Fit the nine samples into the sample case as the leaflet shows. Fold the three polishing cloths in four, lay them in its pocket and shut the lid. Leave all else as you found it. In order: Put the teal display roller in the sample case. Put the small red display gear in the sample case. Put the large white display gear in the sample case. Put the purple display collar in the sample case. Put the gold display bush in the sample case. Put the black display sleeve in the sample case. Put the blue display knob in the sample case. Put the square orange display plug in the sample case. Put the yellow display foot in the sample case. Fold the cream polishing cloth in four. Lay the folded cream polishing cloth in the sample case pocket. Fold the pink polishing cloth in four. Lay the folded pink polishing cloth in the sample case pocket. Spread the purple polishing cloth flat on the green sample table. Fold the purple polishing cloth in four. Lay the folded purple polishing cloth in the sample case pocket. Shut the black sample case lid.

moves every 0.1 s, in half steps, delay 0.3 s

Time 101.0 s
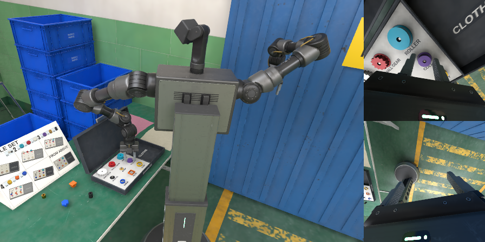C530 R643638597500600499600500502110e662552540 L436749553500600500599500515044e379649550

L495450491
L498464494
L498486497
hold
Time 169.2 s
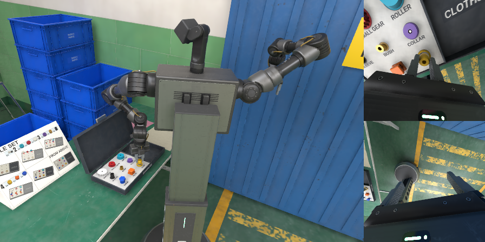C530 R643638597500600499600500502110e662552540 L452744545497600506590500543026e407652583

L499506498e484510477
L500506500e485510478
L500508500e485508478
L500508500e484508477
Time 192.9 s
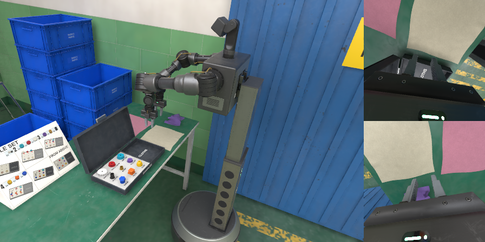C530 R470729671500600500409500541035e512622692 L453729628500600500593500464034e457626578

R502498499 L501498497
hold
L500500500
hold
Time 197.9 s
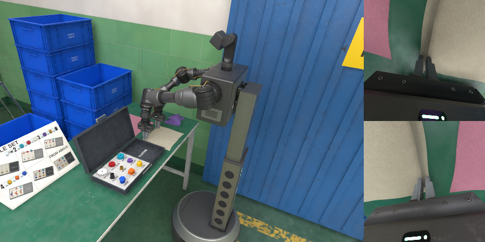C530 R470760671500600499409500541007e513650689 L451760630499600500591501458008e463652582

R506504499 L505504497500500500500
R506504499 L505504497
hold
L501504497
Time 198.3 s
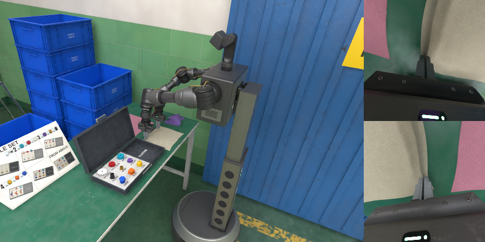C530 R471760671499600500409500541002e514650690 L452760629500600500591500458002e463652582

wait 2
R510482497503502501500 L506484494502500503500
R518462492505502504500 L516464491502500508500
R522450490505500509500 L521450488504500511500
R527452487506500510500 L527452487504500511500
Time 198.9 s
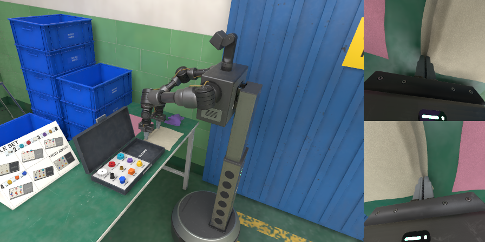C530 R471760670499600500409500541002e514649691 L452759629500600500591500458002e461651581

R532456487506500510500 L531456485506500510500
R533462486504500511500 L533462486505500509500
R532466484503500510500e511474524 L534466483505500509500
R537470484505500509500e507478517 L537470484503500510500
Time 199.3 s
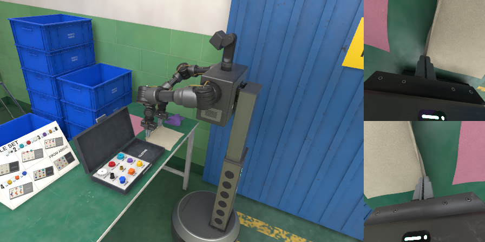C530 R476750668493600504409492542002e517642699 L457750627492600503591508458002e456644575

R539474483505500509500e504482511 L538474481503500510500
R542480481503500510500e505490509 L539480480503500510500
R542484481504500511500 L542484481506500510500
R542490481506500510500 L542490481506500510500
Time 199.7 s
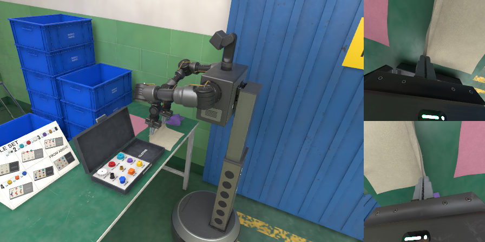C530 R483744665486599507410485541002e518638703 L464744624486599507590516459002e454640573

R542498481505500509500 L544498480503500510500
R543504478505500509500 L542504481503500510500
R542508481505500509500 L542508481503500510500
R542514481506500510500 L542514481504500511500
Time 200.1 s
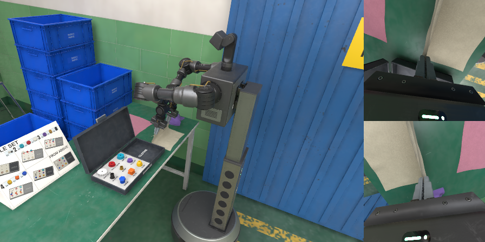C530 R492741661479597510412477541002e519638703 L472741620479597511588524460002e454640574

R539518483506500510500 L540520482504500511500
R538524481506500510500 L539524483503500510500
R538530481503500510500e491538468 L536528482503500510500
R534534483505500509500 L532532484506500510500
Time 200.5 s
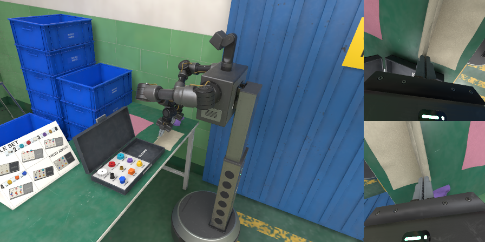C530 R500743658472595513414469540002e518643700 L481743616472595513586531460002e458644579

R531536485506500510500 L533536486506500510500
R527538487506500510500 L529538486503500510500
R526540490e517560489 L524540489502500508500
R521538493e531560506 L520538491
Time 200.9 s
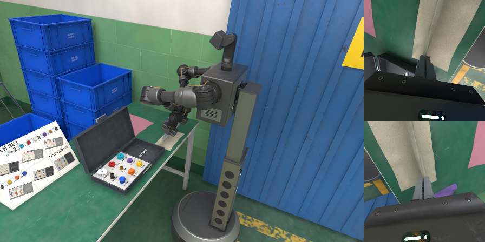C530 R507749654466593516416462539002e516651693 L488749613465592516584539462002e464652584

R512526498 L512526493
hold
hold
R502500499
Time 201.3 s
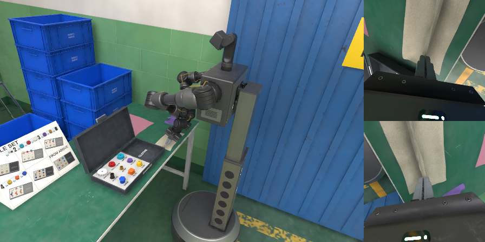C530 R512756652462591518417458538002e520662692 L493756611461590518582543462002e470660586

R502500499 L500500500
hold
R502498499500500500511 L503498501500500500511
R507496496 L507496496
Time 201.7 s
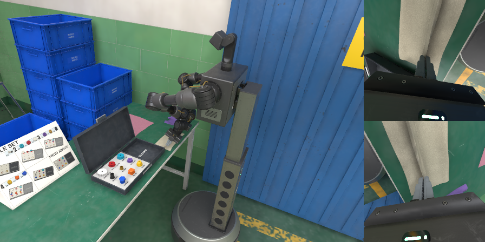C530 R512757652462591518417458538002e520662692 L493757610461591518582543462002e470660586

R512494493500500500525 L512494493500500500525
R517494490 L516492491
R518492492500500500514 L518492492500500500511
R518492492e485500474 L518492492
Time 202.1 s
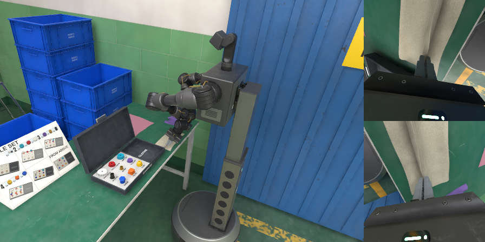C530 R513756652462591518417458538015e520662691 L494756610461591518582542462018e470660587

R517494493e484496472 L520496491e515502519
R512498493e486500476 L522498490e521496525
R509500495 L518500492e520496523
hold
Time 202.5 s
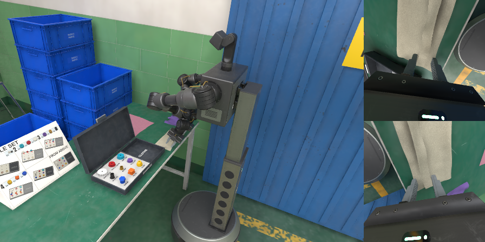C530 R517755650462591518417459538036e517663686 L497755609461591518582542462036e473661590

hold
hold
hold
R494500506497500495488 L492500502496498493488
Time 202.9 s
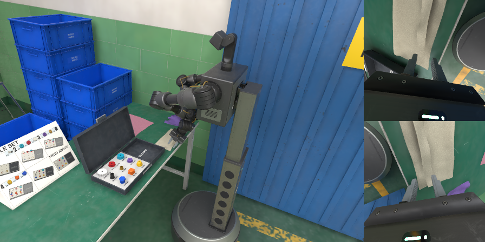C530 R518755649462591518417458538036e517663684 L500755607461591518582543462036e475660592

R487498510494500490476 L483498507493498488476
R481498515493498488500 L475498509494500485500
R479498512492498486465 L476498511494500485464
R481498511492498486500 L477498508493500483500
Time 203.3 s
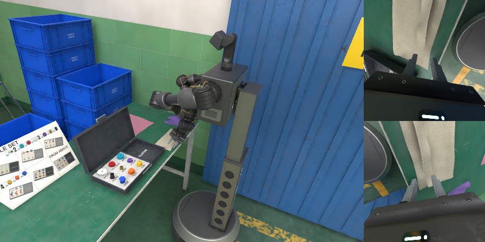C530 R517755650464592517417461539036e518661689 L499755607464592516584540462036e471658590

R482496508491500484500 L480496509493500483500
R486502508492500486500 L483502507493500483500
R488508507491500484500 L486508508493500483500
R490512506493500483500 L490512506493500483500
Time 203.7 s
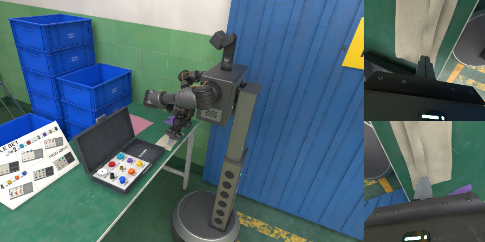C530 R514755652474596512413471539000e521656698 L494754610474596511587529461000e463654582

R489510504494500485500 L490512506494500485500
R494510501495500491500 L493510504497500490500
R498512501 L498510501
R500512500 L502512499
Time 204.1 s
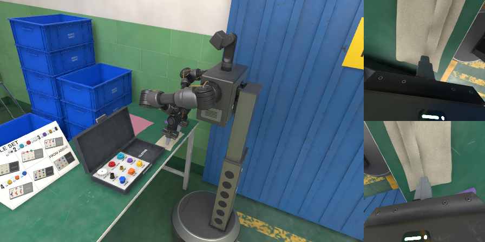C530 R511756654484599507410483541000e523654702 L492756611484599506590517460000e460653577

R500512500 L502512499
hold
R502502499
R505500497 L505500497
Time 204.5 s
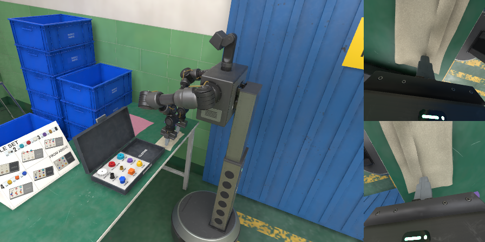C530 R510758654487599506410486541000e524656702 L491758611488599505590513459000e460655576

R511500496 L510500494
R517500493 L515500494
R517500493 L517500493
R514500492 L517500493
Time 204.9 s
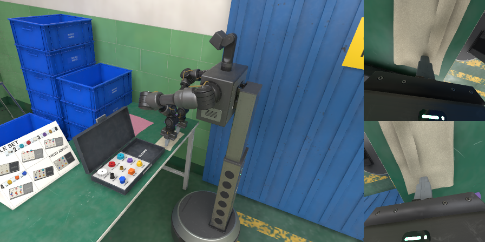C530 R511759653487599506410486541000e524656702 L492759611487599505590514459000e460655576

R515500494e494498494 L516500491
R515500494e494498494 L514500492
R512500493e498502497 L515500494
R509500495
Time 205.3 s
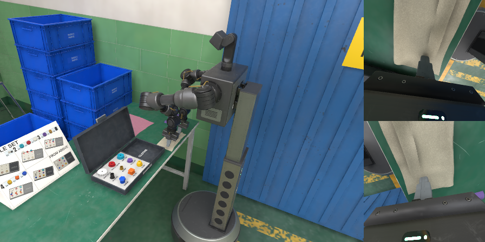C530 R514759652487599506410486541000e524657701 L495759610487599505590514459000e461656577

hold
hold
hold
R498496501496500489500 L496496500496500489500
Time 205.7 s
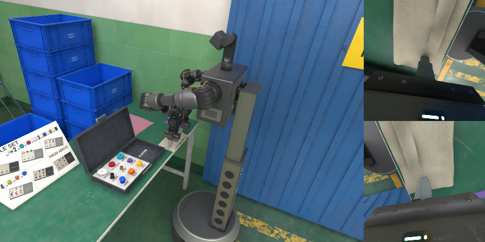C530 R516759651487599506410486541000e524657701 L497759609487599505590514459000e462657578

R497492502491500475500 L494494501492500477500
R495496503487500468500 L494496501488500470500
R496504500486500467500 L498504501487502468500
R500506500490500478500 L499506503490500478500
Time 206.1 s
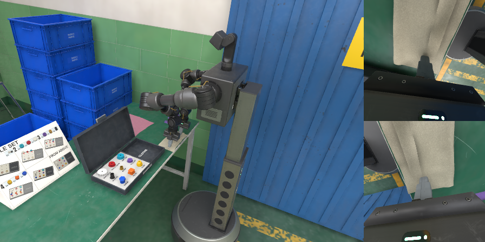C530 R516758651494600503409493541000e524656702 L496758609494600503591506459000e460655575

R500506500 L501506502
L502504499499500498500
R502502499500500500510 L502502499500500500510
R498500501501500502508 L497502499501500502508
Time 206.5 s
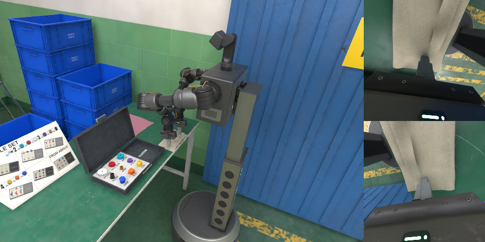C530 R515759651510599496409511541000e524655702 L496759609510599496591490459000e458655573

R494500501502500503512 L494502501503500505512
R491502505501500506500 L492502502504500507500
R493502504502500508513 L493502504503500505513
R493502504 L493502504502500503500
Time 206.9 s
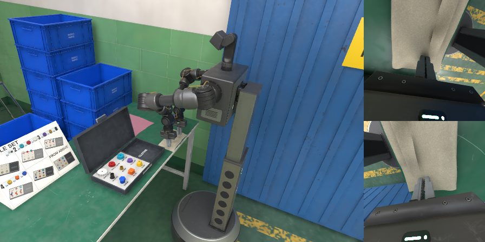C530 R515759652509600497409509541006e524655702 L496759609508600497591491459006e458655573

R492502502502500503506 L493502504502500503506
R490500503 L490502503502500503500
R493500504501500502506 L490502503502500503506
R493500504501500502500 L493502504
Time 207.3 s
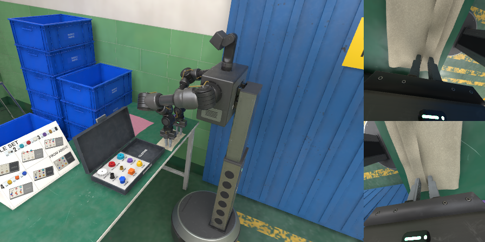C530 R514759652505600498409505541025e524655702 L494759610505600498591495459025e458655573

R493502504501500502506 L493502504501500502506
R492500502501500502500 L493502504
R492500502501500502507 L492502502500500500507
R492502502 L492502502500500500500
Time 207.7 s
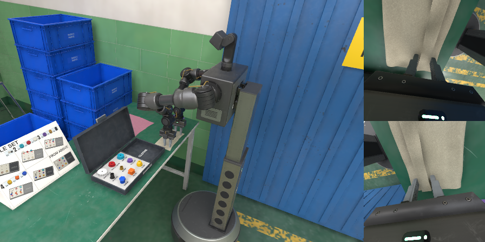C530 R512759653504600499409504541037e524655702 L493759610503600499591497458037e458655573

R493500504500500500506 L491502505500500500506
R493500504 L491502505
R493502504500500500506 L493502504500500500506
R492500502501500502500 L493502504
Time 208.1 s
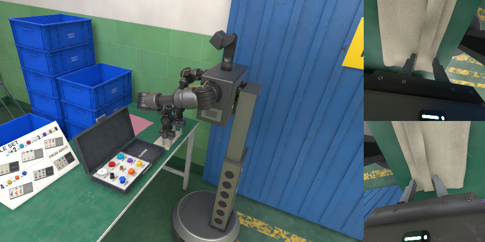C530 R511759653503600499409503541050e523654702 L491759611503600499591497458049e458654573

R492500502 L493502504
L495502503500500500500
hold
hold
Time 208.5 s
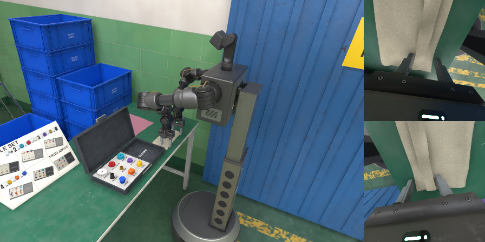C530 R509759654502600500409502541056e523654702 L490759612502600499591498458055e458654573

hold
R498486501499500503488 L498486501501500502489
R493472504500500504481e495474507 L492472502502498503482
R468474516 L464474518
R439488527501500502483 L435488531501500502493
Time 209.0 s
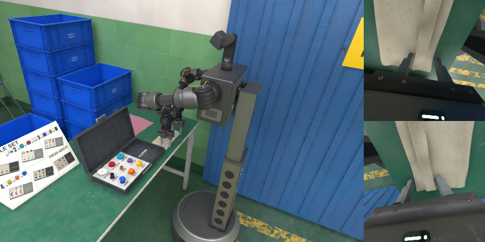C530 R509759654502600499409502541056e523654703 L490759612502600499591498458050e458653573

R418496534 L413498541
R419500536 L414500543
R449506524 L447506527
R482512508500500500500 L481512511
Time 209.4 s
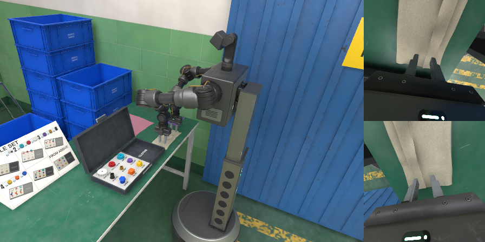C530 R499755659500600500409500541030e522649703 L479755617500600500591500459030e456649573

R500516500 L500516500
R502516499 L502516499
R502516499 L501516497
R500514500 L499514498
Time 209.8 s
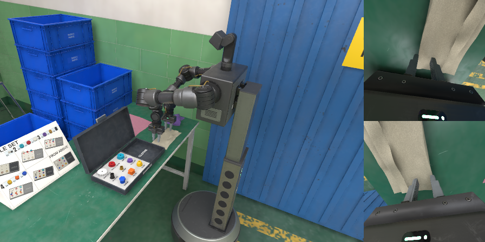C530 R492757662500600500409500541030e521650701 L472757621500600500591500459030e457650575

L500508500
R500502500 L500504500
hold
hold
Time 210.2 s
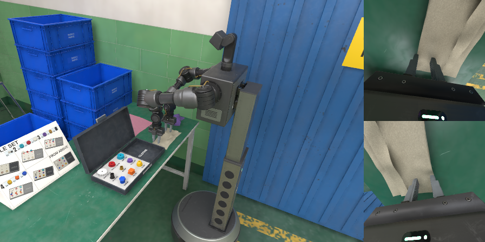C530 R492760662500600500409500541030e521652700 L472759621500600500591500459030e458651575

R502502499500500500492 L502504499500500500492
R503502498500500500490 L503504498500500500490
R506502499 L505504497
R506502499500500500492 L507504496500500500490
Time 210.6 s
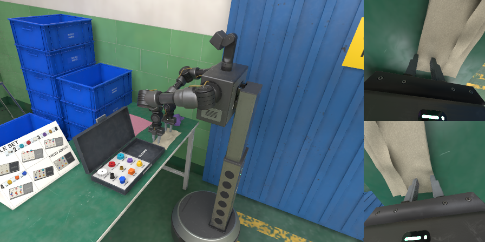C530 R492760661500600500409500541029e521652700 L472759621500600500591500459030e458651575

R506502499 L507504496
R506502499500500500497 L505504497500500500497
R506502499 L504504495
R505502497500500500497e496496497 L506504494500500500496
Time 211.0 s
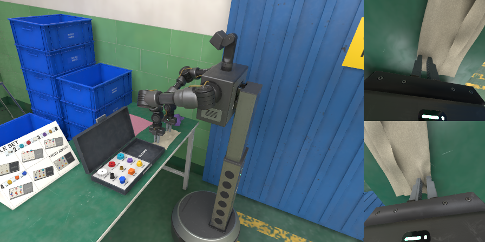C530 R493760661500600500409500541013e521652701 L473759620500600500591500459013e458652575

R507502496 L506504494
R508502498500500500495 L504504495498500501495
R506502499 L505504497
R506502499 L505504497
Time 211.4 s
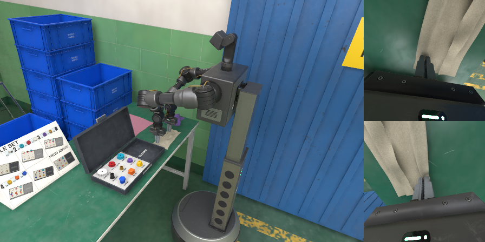C530 R494760661500600500409500541004e521651700 L474759620500600501591500459003e458652574

L505504497
hold
hold
hold
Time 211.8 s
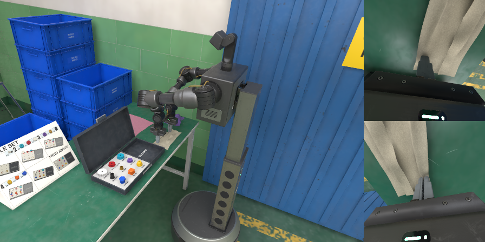C530 R496760660499600500409500541002e521651701 L475759620499600500591501458000e458652575

L501494497
L501486497501498497511
L501486497
L503494496499500498522
hold
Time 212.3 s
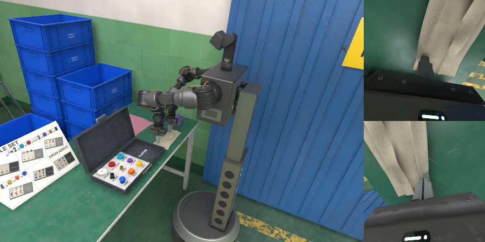C530 R496760660499600500409500541002e521651701 L475759619500600500591500459000e457651574

L503500498500500500533
L503500496
L504500495
L503506496
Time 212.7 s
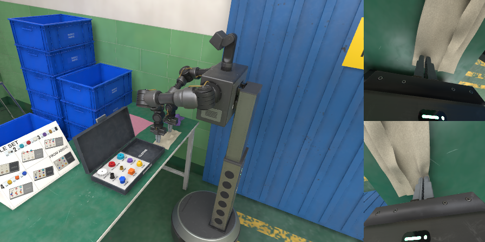C530 R496760660500600500409500541002e521651701 L475758619501600500591499459019e457650574

L502512499
L500516500
L498516501
L500512500
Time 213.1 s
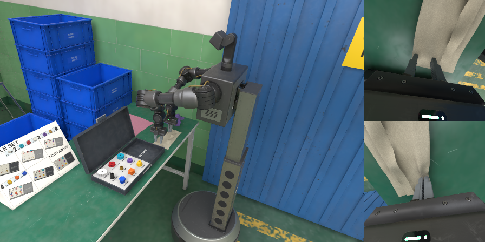C530 R496760660500600500409500541002e521651701 L476758618501600500591499459033e457651573

hold
hold
hold
L502512499500500500493
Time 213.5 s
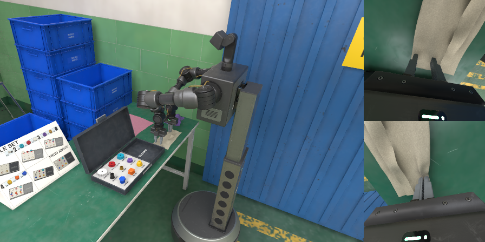C530 R496760660499600500409500541002e521651701 L476759618500600500591500459033e457652573

L503512498500500500490
L505512497
L505512497499500498493
L507512496
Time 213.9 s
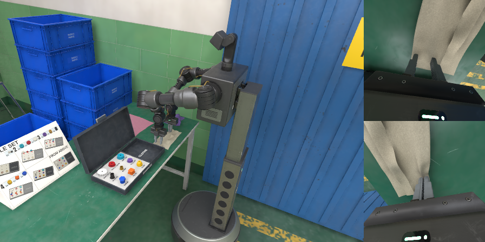C530 R496760660499600500409500541002e521651701 L476759618500600500591500459026e457652574

L504512495500500500496
L506512494
L506512494499500498495
L508512493
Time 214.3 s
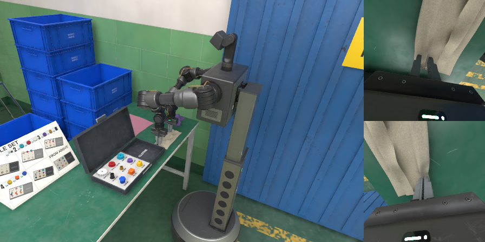C530 R496760660500600500409500541002e521651701 L477759618500600500591500459014e457652574

L506512494499500498497
L508512493
L506512494
L508512493
